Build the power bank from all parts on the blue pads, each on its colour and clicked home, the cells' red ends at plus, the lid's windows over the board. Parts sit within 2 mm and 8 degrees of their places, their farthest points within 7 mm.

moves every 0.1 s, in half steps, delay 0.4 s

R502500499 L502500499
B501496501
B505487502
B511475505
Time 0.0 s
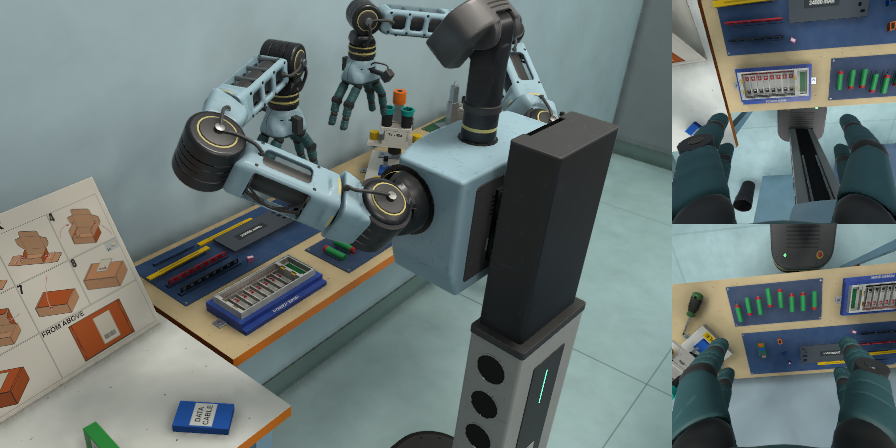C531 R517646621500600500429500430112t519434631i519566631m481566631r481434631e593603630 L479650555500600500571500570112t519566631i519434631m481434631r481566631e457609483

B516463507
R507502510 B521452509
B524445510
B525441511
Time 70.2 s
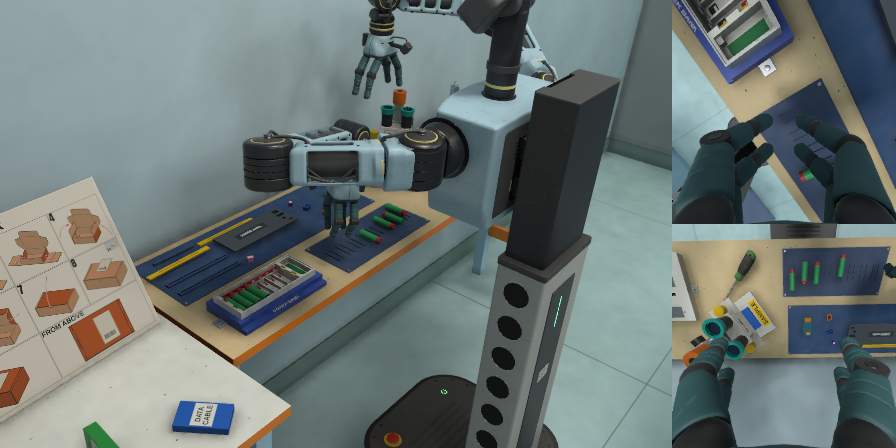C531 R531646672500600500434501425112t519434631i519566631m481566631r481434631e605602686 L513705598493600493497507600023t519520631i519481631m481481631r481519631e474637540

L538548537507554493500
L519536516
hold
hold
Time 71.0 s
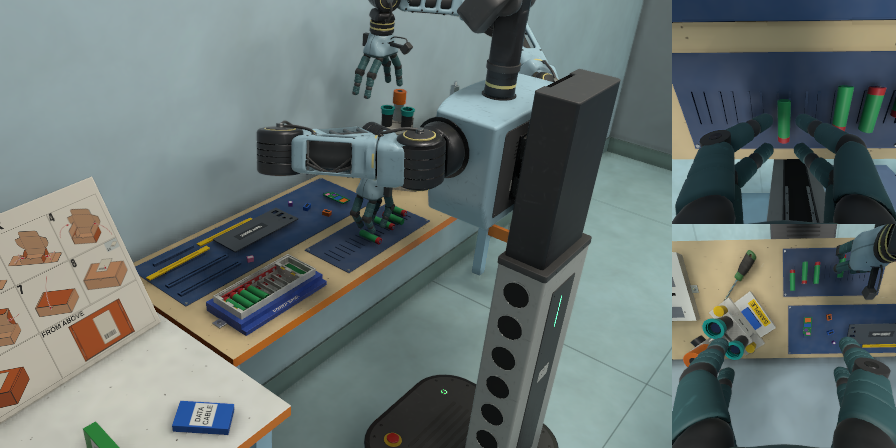C531 R531646672500600500434500425112t519434631i519566631m481566631r481434631e605602686 L529714614500600500567500574023t519520631i519481631m481481631r481519631e477643559

L502518499
L502534499
L502540499
L502536499
L502522499
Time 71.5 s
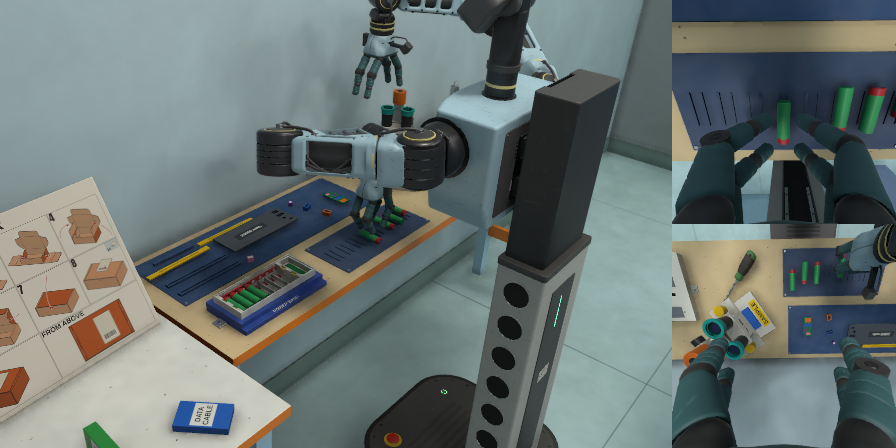C531 R531646672500600500434500425112t519434631i519566631m481566631r481434631e605602686 L528714614500600500567500574023t519520631i519481631m481481631r481519631e477643559

hold
L502502499
hold
hold
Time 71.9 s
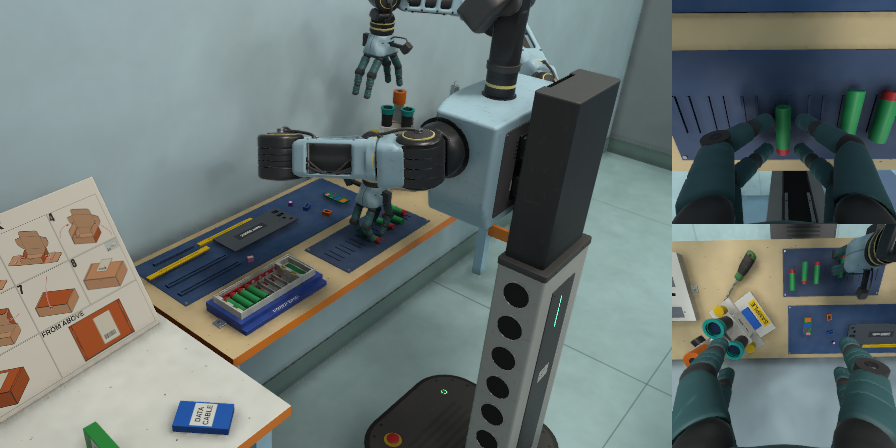C531 R531646672500600500434500425112t519434631i519566631m481566631r481434631e605602686 L529720614500600500567500575023t519520631i519481631m481481631r481519631e478646560

hold
hold
L499500498
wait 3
L502500499t500495500i500504500m500504500r500495500
L502502499
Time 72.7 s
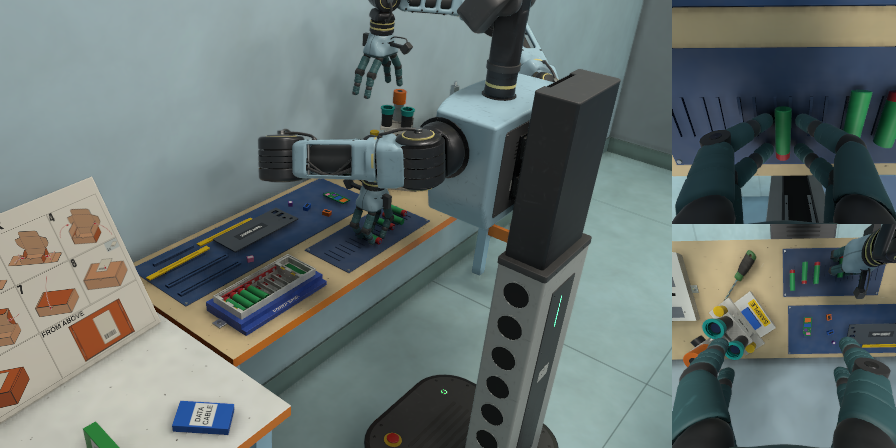C531 R531646672500600500434500425112t519434631i519566631m481566631r481434631e605602686 L529721614500600500567500574023t519520631i519481631m481481631r481519631e478646560

Lt500495500i500504500r500495500
L502498499t500496500i500504500m500504500r500496500
L500488497t500499500i500501500m500501500r500498499
L499474496498496501500t500496498i500506498m500506498r500493497e497482500
L487446485497480502500t500493497i500511495m500511496r500489495e491470484
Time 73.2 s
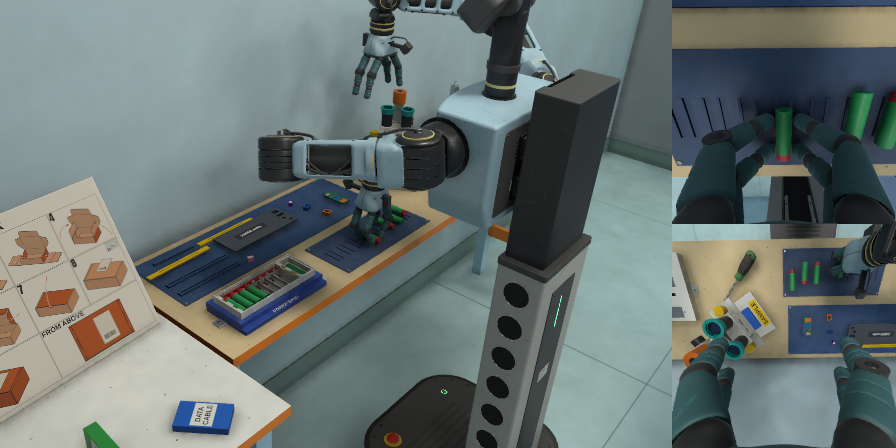C531 R531646672500600500434500425112t519434631i519566631m481566631r481434631e605602686 L528721614500600500567500575016t519515631i519484631m481483631r481516631e478646560

L472426471496458505500t500492497i500514495m500513495r500487495e486456466
L454432449495428506500i500513495
L438452434494404509500
L428476423494388512500
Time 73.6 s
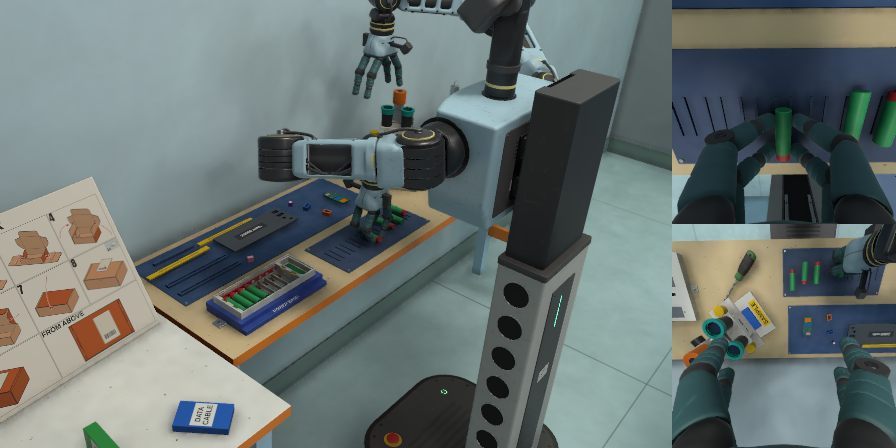C531 R531646672500600500434500425112t519434631i519566631m481566631r481434631e605602686 L528718613500600500564501577013t519513631i519484631m481484631r481514631e477644559

L423490419496380515500
L423496419496380518500
L423500419496380518500
L423500419498380518500
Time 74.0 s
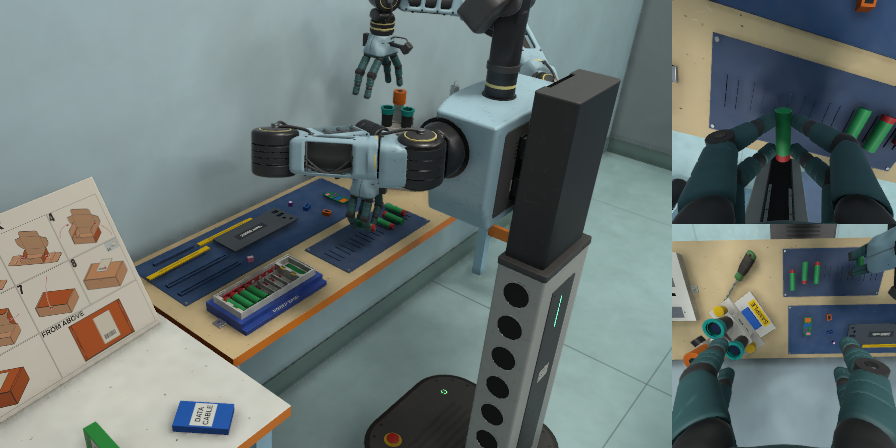C531 R531646672500600500434500425112t519434631i519566631m481566631r481434631e605603686 L518708604496600496521505598012t519513631i519485631m481485631r481513631e474639547

L425500418501380522500e516494405
L423500419502380523500
L423500419501382526500
L423500419502382528500
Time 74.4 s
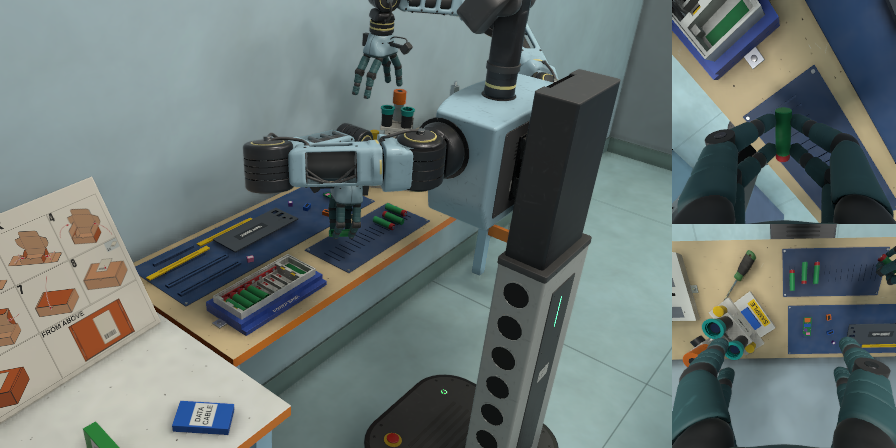C531 R531646672500600500434500425112t519434631i519566631m481566631r481434631e605603686 L507708592492599491461505592012t519513631i519485631m481485631r481513631e475639529

L425500418505382531500
L422500418508382531500
L424500417509382533500
L424500417510384535500
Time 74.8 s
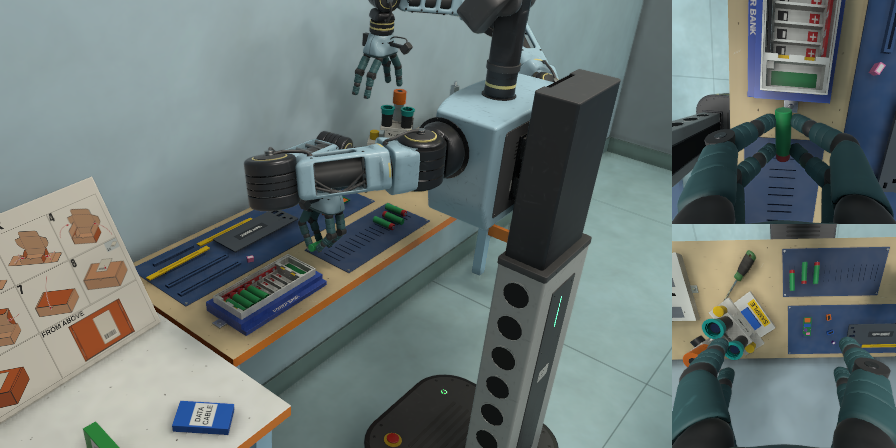C531 R531646672500600500434500425112t519434631i519566631m481566631r481434631e605602686 L494708579488598485411496546012t519513631i519485631m481485631r481513631e479638514

L427502422510388535500
L435504433510404532500
L450508447509424526500
L470512468506454518500
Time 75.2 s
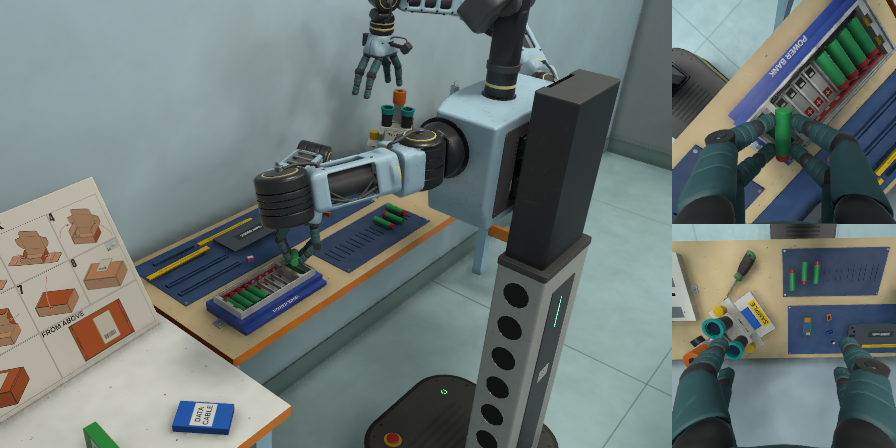C531 R531646672500600500434500425112t519434631i519566631m481566631r481434631e605602686 L480708565483596480405479480012t519513631i519485631m481485631r481513631e486638500

L488512484
L498512494
L502510499m500512495r500490496
L503506500500500500500
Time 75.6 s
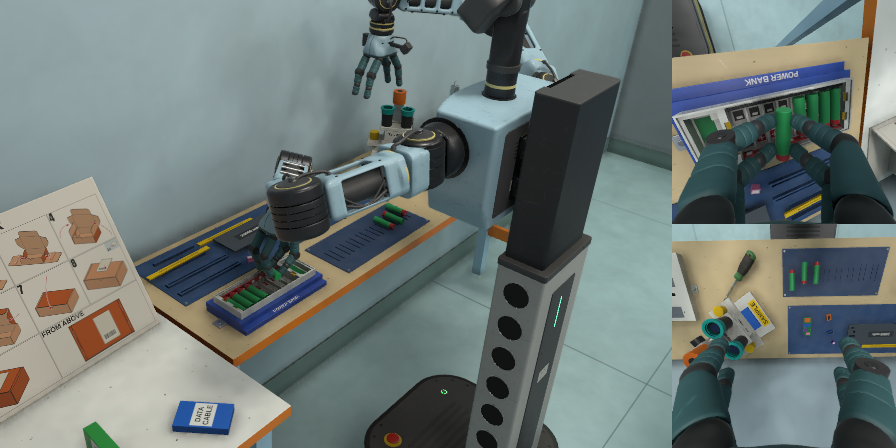C531 R531646672500600500434500425112t519434631i519566631m481566631r481434631e605602686 L469710554479594474436467431012t519513631i519485631m481485631r481513631e491638494

hold
hold
L502498499
hold
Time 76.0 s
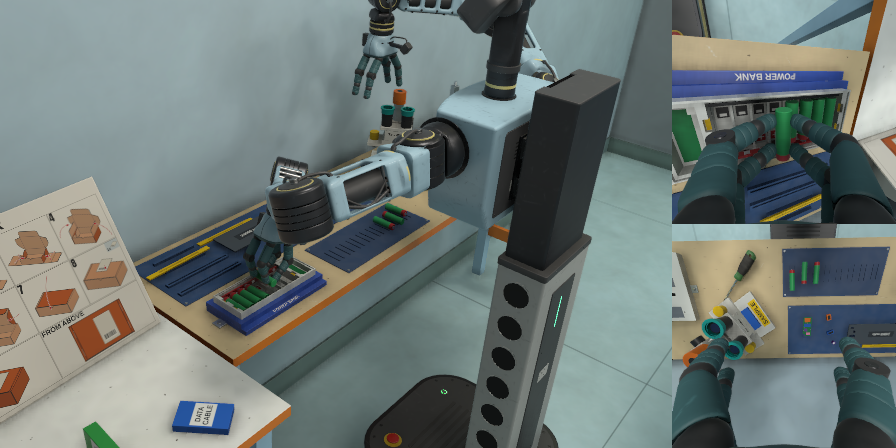C531 R531646672500600500434500425112t519434631i519566631m481566631r481434631e605602686 L469712553478594474438466429012t519513631i519485631m481485630r481513631e491638494

hold
L502502499501500502500
L502506499502500503500
L503516498
L503524498
L502526499
L502520499
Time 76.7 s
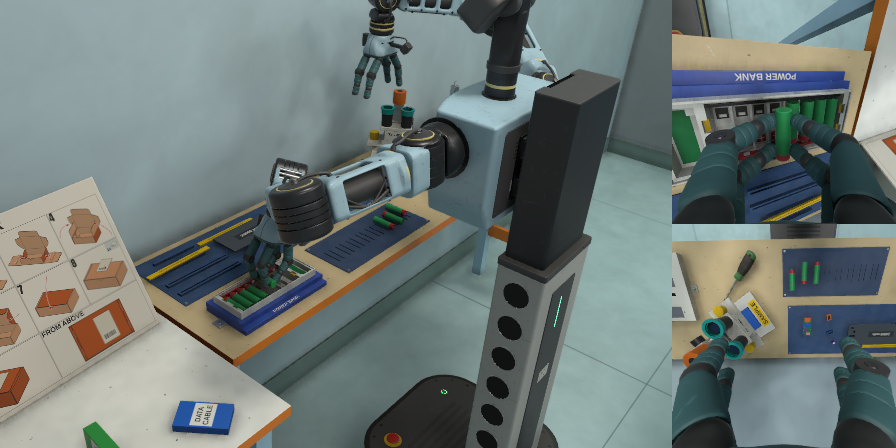C531 R531646672500600500434501425112t519434631i519566631m481566631r481434631e605602686 L468712553477594474439466429012t519513631i519485631m481485630r481513631e491638494

L503510500
hold
hold
hold
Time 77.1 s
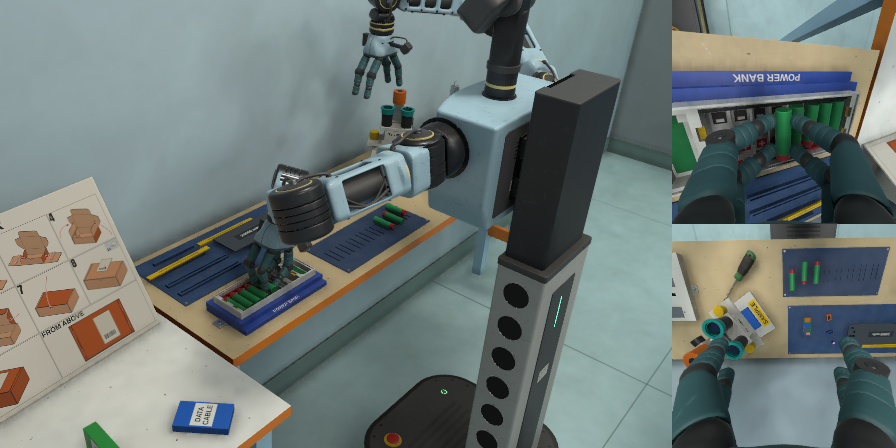C531 R531646672500600500434500425112t519434631i519566631m481566631r481434631e605602686 L468716553477594475439466429011t519513631i519486630m481485630r481513631e490639495

R495500513 L502506499t500494498i500507498m500508497r500491497
R489500533 Lt500498499i500502499m500503499r500497499
R478500555 Lt500501500i500499500m500499500r500501500
R473500568 Lt500503500i500496500m500497500r500503500
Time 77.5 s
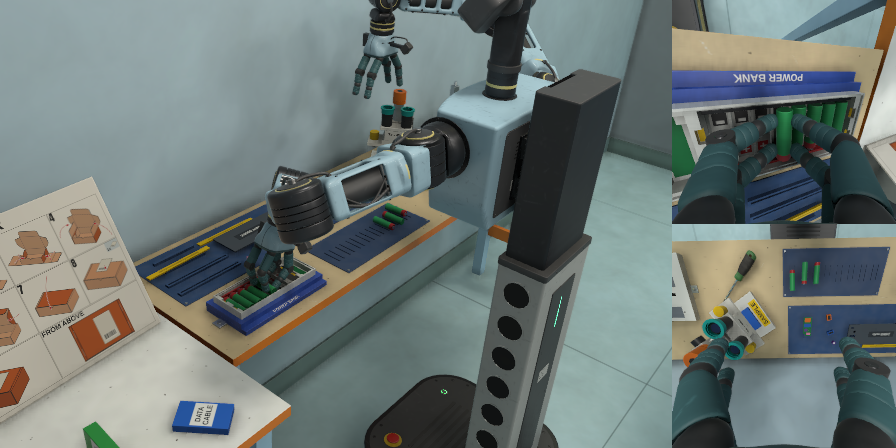C531 R531646672500600500434500425112t519434631i519566631m481566631r481434631e605602686 L469716553477594475439466429011t519514631i519487630m481486630r481514631e490639495

R473498563 L500498497m500497500
R480498551 L502488499501502502500i500496501
R489498530501500502500 L503458500500504500500m500499500
L513432511500512497500t500502500r500502500
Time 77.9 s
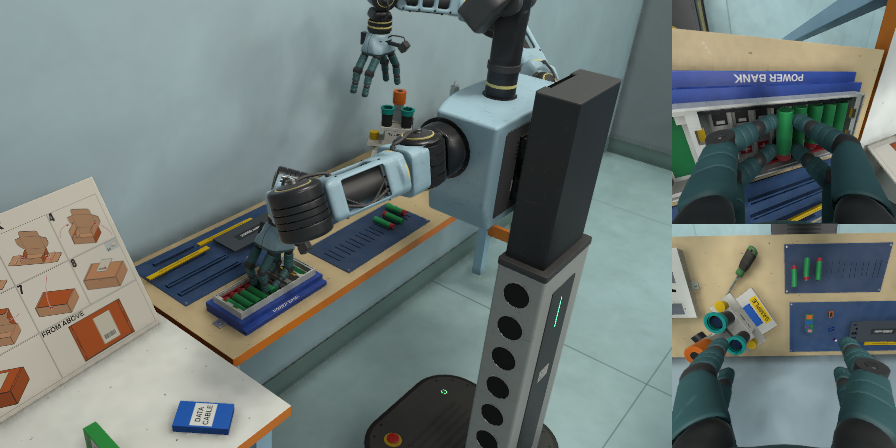C531 R528646679500600500434500425112t519434631i519566631m481566631r481434631e603604686 L469716553477594475439466429013t519516631i519487629m481485630r481516631e490639495

L537432538495538486500i500498501m500499500
L564454570489570478500m500499501e459494546
L584478595486594470500i500498501m500498501r500501500
L591492605485606469500
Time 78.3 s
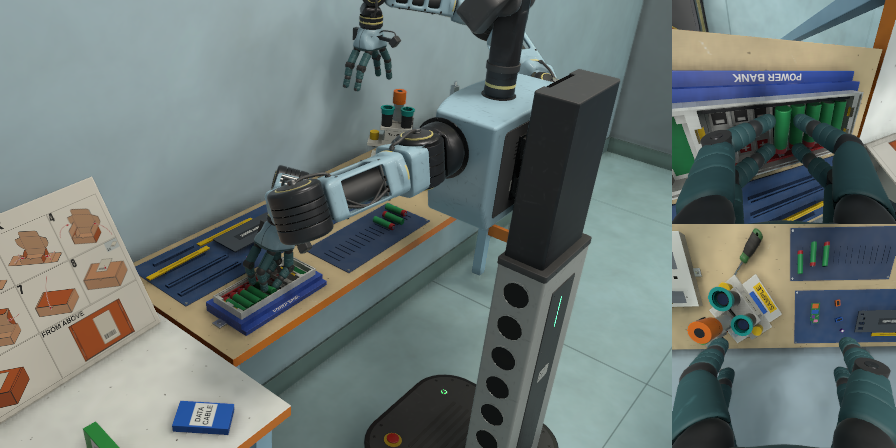C531 R525646686501600500434500425112t519434631i519566631m481566631r481434631e600605686 L469713553477594475438466429018t519518631i519483630m481483630r481517631e491638494

L594496605487608468500
L597498605488610469500
L597498605491610470500e455500627
L597500605492610471500e464496633
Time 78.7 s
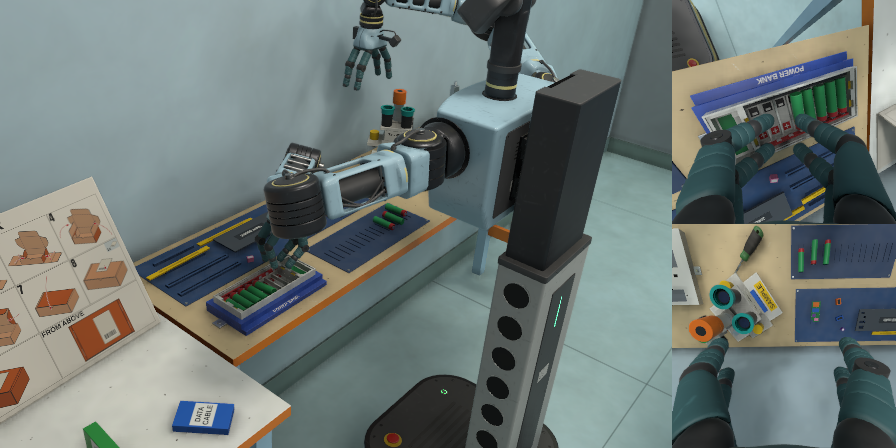C531 R525646686500600500434500425112t519434631i519566631m481566631r481434631e601605686 L481706567480596479409474468021t519519631i519482631m481481631r481519631e484638504

L597500605493610473500
L596500604494612475500
L597498605497612475500
L597500605498612477500i500499500
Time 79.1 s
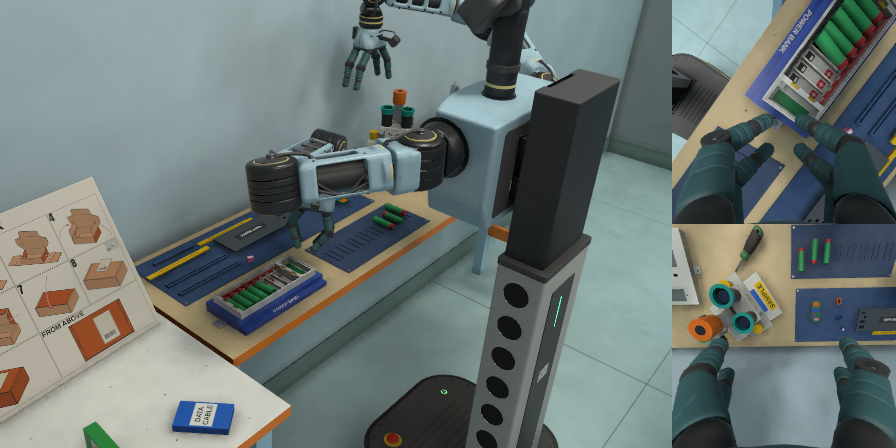C531 R525646686500600500434500425112t519434631i519566631m481566631r481434631e601605686 L496705585485597484406490531021t519519631i519481631m481481631r481519631e476638524

L597500605499612478500
L597500605501612480500
L595498607504614482500
L595500607506614484500
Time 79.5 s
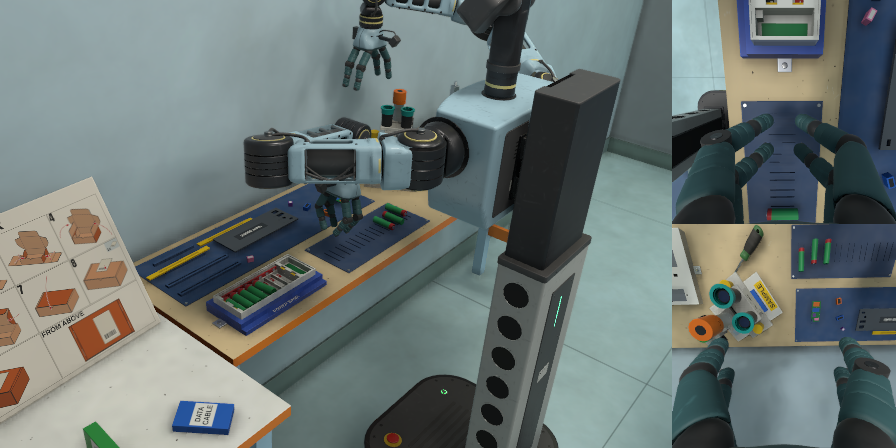C531 R525646686500600500434500425112t519434631i519566631m481566631r481434631e601605686 L510705600489599488437502577021t519519631i519481631m481481631r481519631e474638547

L596504604507612485500
L593512601507608485500
L580530585506592488500
L559546566507572493500
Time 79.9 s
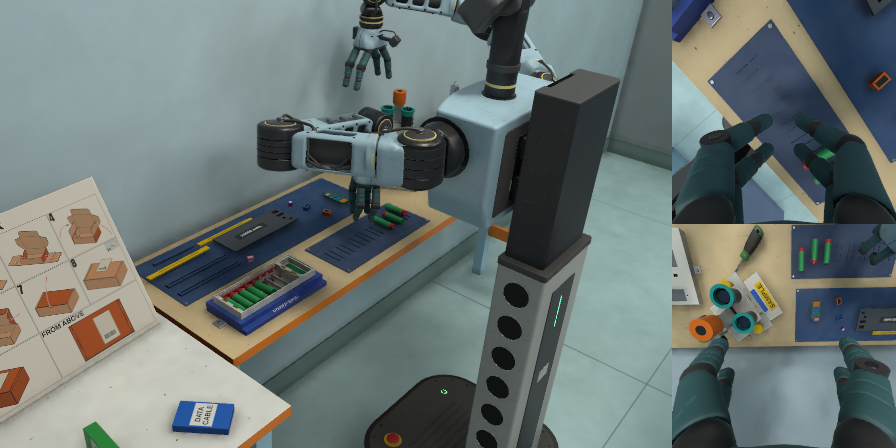C531 R525646686500600500434500425112t519434631i519566631m481566631r481434631e601605686 L526705618494600493498507600022t519519631i519481631m481481631r481519631e480640568

L535544539507544495500
L517532517
L506516505
hold
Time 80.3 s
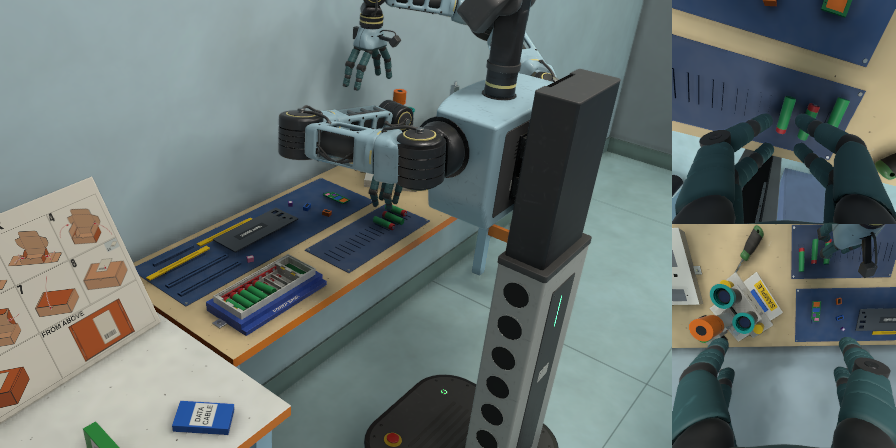C531 R525646686500600500434500425112t519434631i519566631m481566631r481434631e601605686 L541708634498600497554503584022t519519631i519481631m481481631r481519631e490643582

hold
hold
hold
hold
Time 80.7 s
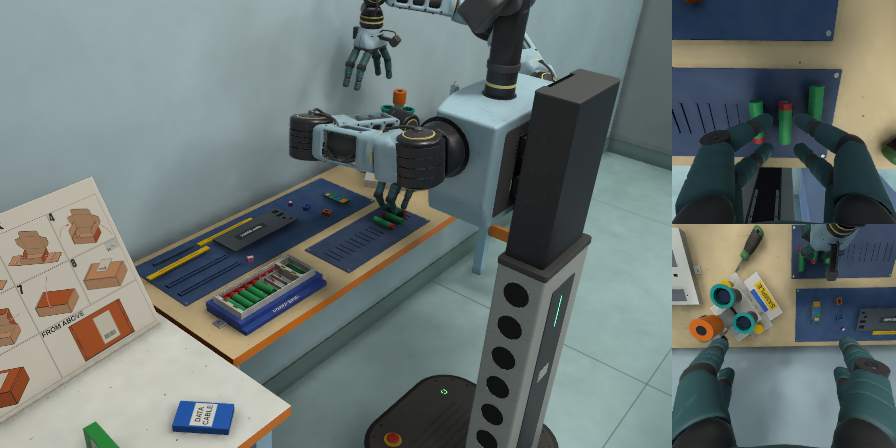C531 R525646686500600500434500425112t519434631i519566631m481566631r481434631e601605686 L544714638500600499566501576022t519519631i519481631m481481631r481519631e492645584

hold
R501498494
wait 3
L500518497
L502534496
R500498497 L502542496
L502536496
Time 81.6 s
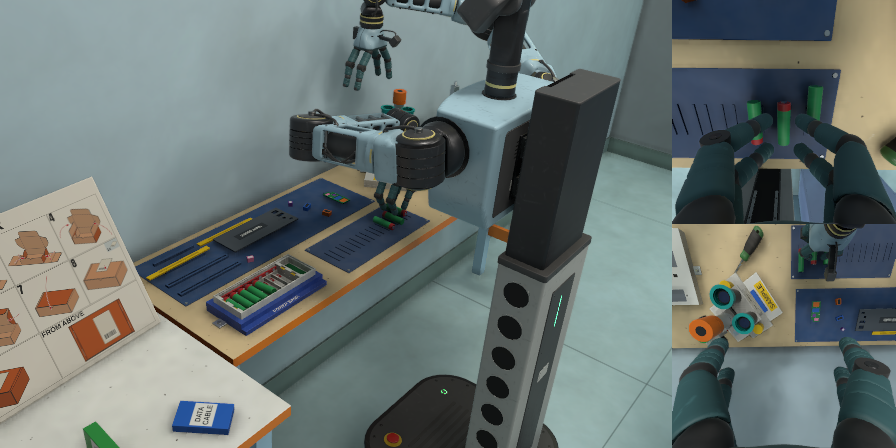C531 R525646686500600500434500425112t519434631i519566631m481566631r481434631e601605686 L544714638500600500565500576022t519519631i519481631m481481631r481519631e492645584

L502522499
hold
hold
L500500497
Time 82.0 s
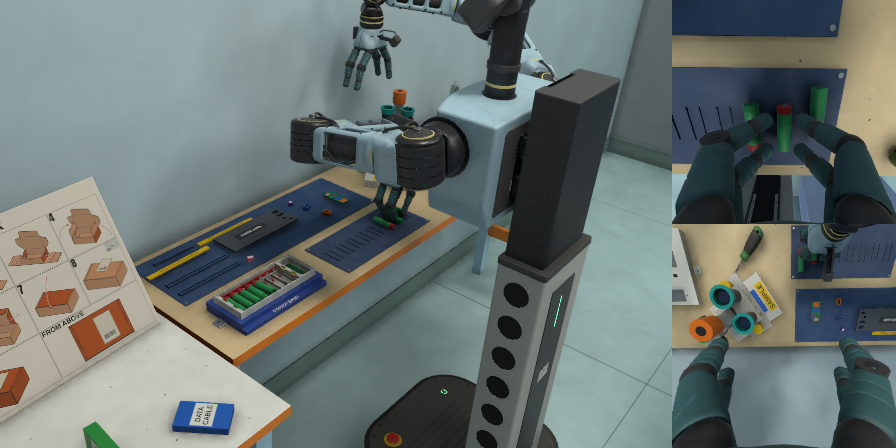C531 R525646686500600500434500425112t519434631i519566631m481566631r481434631e601605686 L544719638500600500565500576022t519519631i519481631m481481631r481519631e493648584

hold
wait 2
Lt500496500i500504500m500505500r500495500
L499502498
Lt500496500i500504500m500505500r500495500
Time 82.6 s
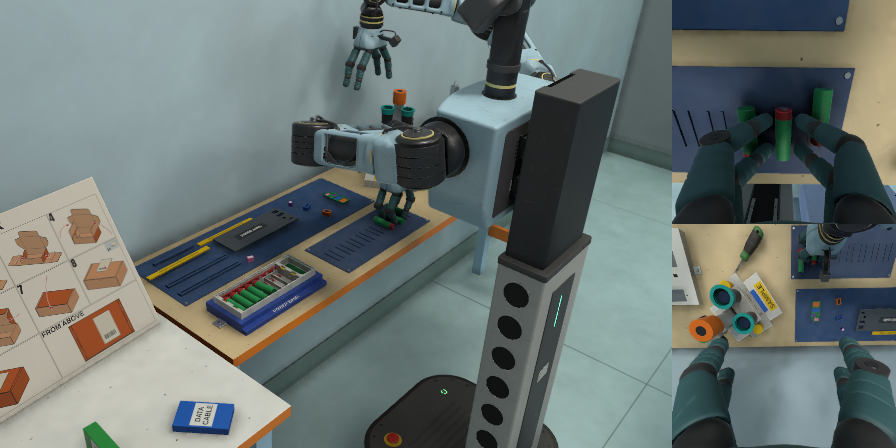C531 R525646686500600500434500425112t519434631i519566631m481566631r481434631e601605686 L544721638500600500565500576022t519519631i519481631m481481631r481519631e493649584

L500500497t500496500i500504500m500504500r500496500
L500488497t499500500i500501500m500502499r500498499
L498472494t500497499i500506498m500507497r500493497
L486444483t500494497i500511496m500512495r500488495
L470422465497500502500t500492497i500512495m500514495r500486495
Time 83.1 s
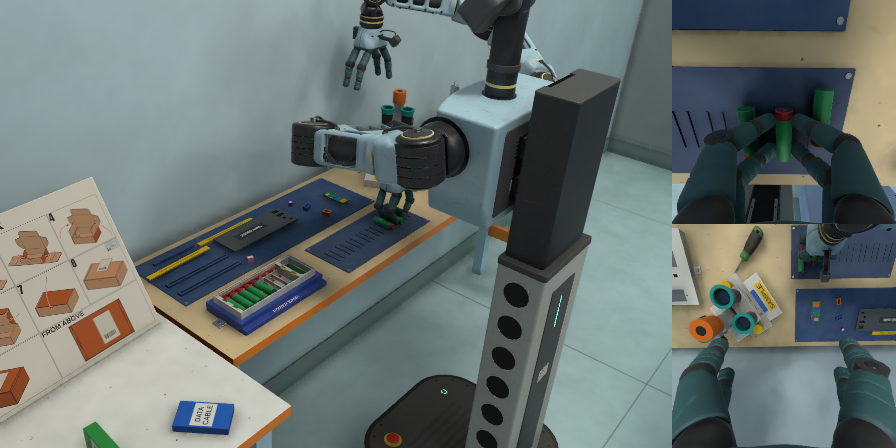C531 R525646686500600500434500425112t519434631i519566631m481566631r481434631e601605686 L544721638500600500565500576014t519515631i519484631m481485632r481515632e493649584

L446430438493500505500m500513495r500487495
L426452413490500507500
L413478398489500508500e444470410
L408492391489500508500e447470401
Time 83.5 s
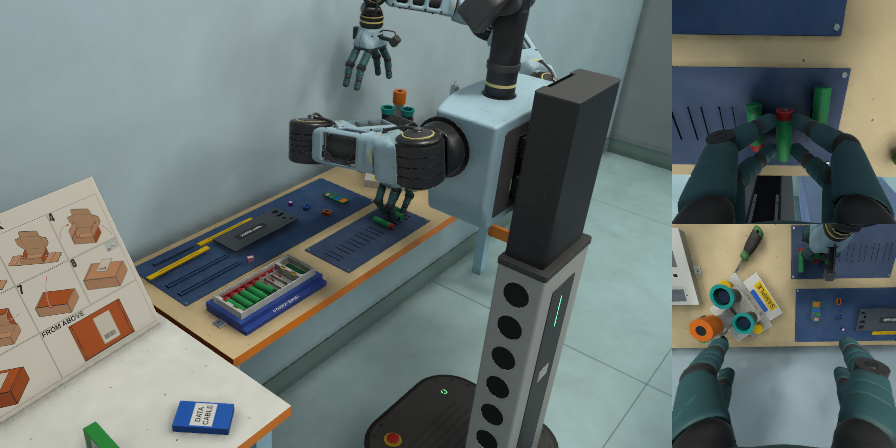C531 R525646686500600500434500425112t519434631i519566631m481566631r481434631e601605686 L542714636500600500565500576012t518514630i519486631m481486631r481514631e490645582

L408498391490500510500e454478393
L408500391490500510500e460480388
Re496498498 L408498391487500509500
L405500391487500509500
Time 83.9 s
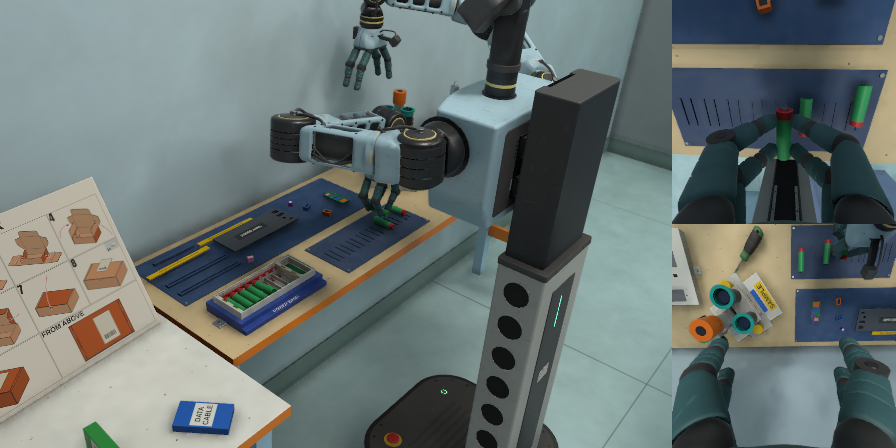C531 R525646686500600500434500425112t519434631i519566631m481566631r481434631e601604686 L527708619495600494565508576011t518514630i519486630m481486631r481514631e480639568

L405498391487500509500
L408500391487500509500
L408500391487500509500
L408500391488500511500
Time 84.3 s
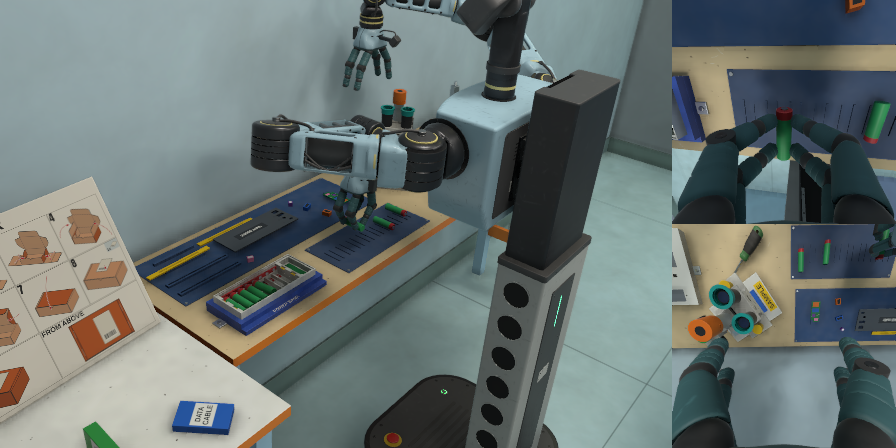C531 R525646686500600500434500425112t519434631i519566631m481566631r481434631e601605686 L511708601490599489565515575011t518514630i519486630m481486631r481514631e475636548

L408500391488500511500
L408500391488500511500
L408500391487500509500
L409502393489500508500
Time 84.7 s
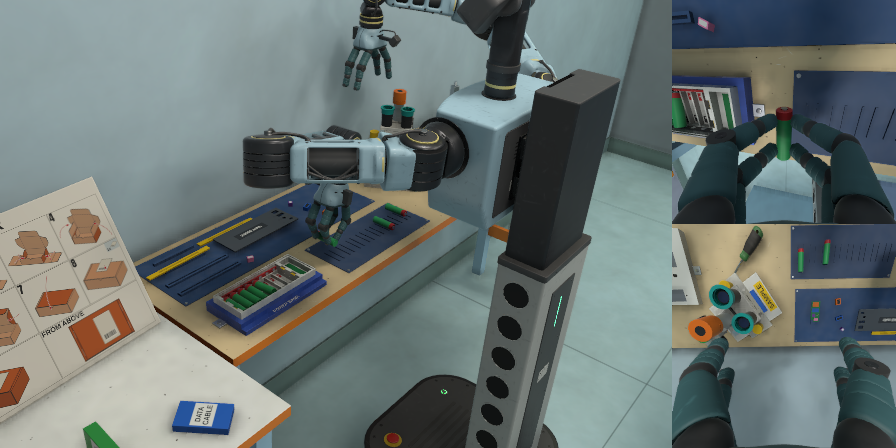C531 R525646686500600500434500425112t519434631i519566631m481566631r481434631e601604686 L497708585486598483564522574011t518514630i519486630m481486631r481514631e475635526

L420506405489500508500
L436508423491500509500
L461512452
L480514475
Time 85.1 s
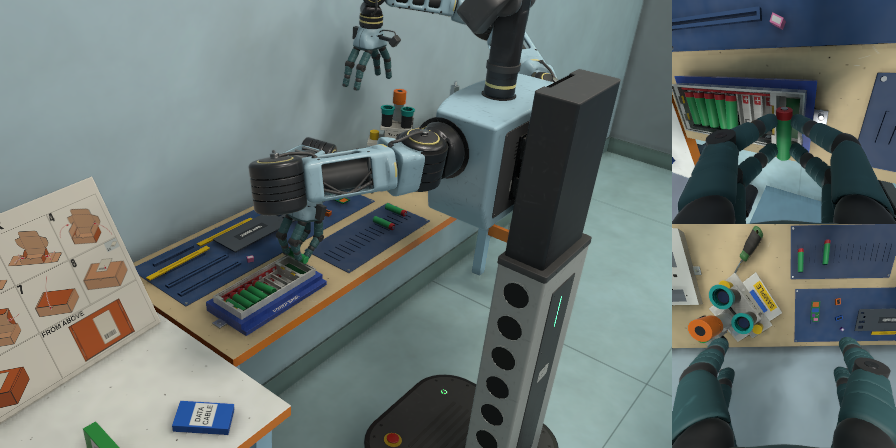C531 R525646686500600500434500425112t519434631i519566631m481566631r481434631e601604686 L479708565481595477562530572011t518514630i519486630m481486631r481514631e483636506

L494512492
L500510497
hold
hold
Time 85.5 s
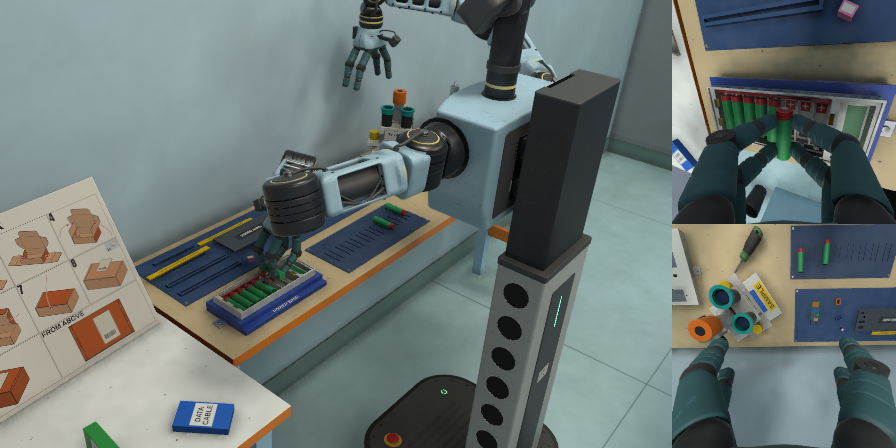C531 R525646686500600500434500425112t519434631i519566631m481566631r481434631e601604686 L472710557478594474561534571011t518514630i519486630m481486631r481514631e488637497

hold
hold
L503502500499500498500
L503506500498498497500
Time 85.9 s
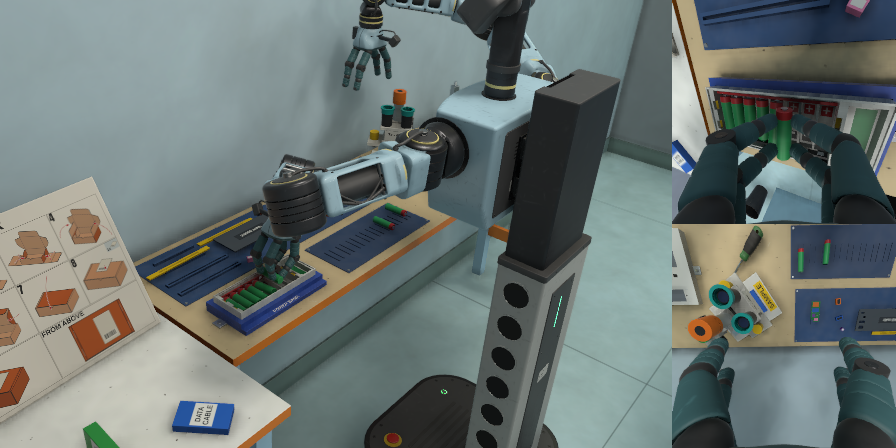C531 R525646686500600500434500425112t519434631i519566631m481566631r481434631e601604686 L472712557478594474561534571011t518514630i519486630m481486631r481514631e488638498

L503516500
L502524499
L502524499
L502518499
L503510500
hold
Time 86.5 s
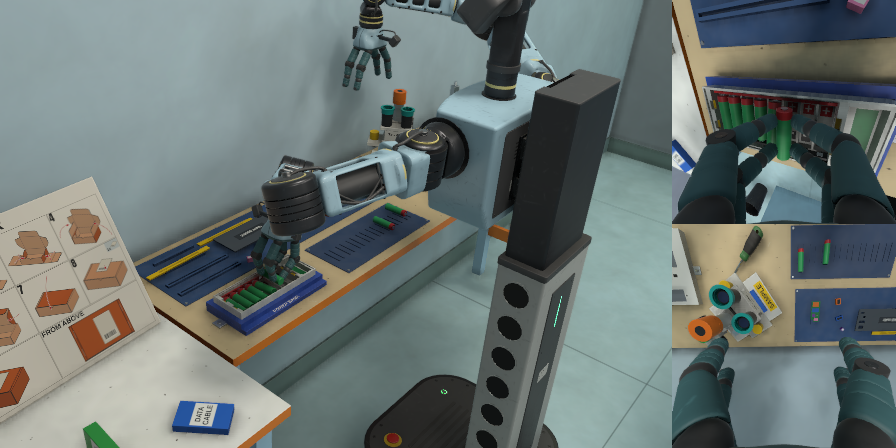C531 R525646686500600500434500425112t519434631i519566631m481566631r481434631e601604686 L472714557479594473561534571011t518514630i519486630m481486631r481514631e487638499

hold
hold
hold
hold
